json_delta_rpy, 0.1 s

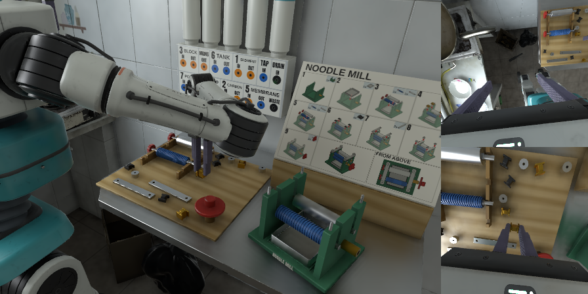R 429 -265 69, 0 0 -100, -8 -100 0, 24. L 331 230 406, 0 0 -100, 0 -100 0, 128. Base. Camera -250 -695 578, 77 42 -47, 49 -87 2

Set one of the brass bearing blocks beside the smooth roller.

{"right": {"position": {"x": -3.6, "y": -22.0, "z": 15.5}, "rotation": {"roll": 0.0, "pitch": 0.2, "yaw": -0.7}, "grip": 0.00}}
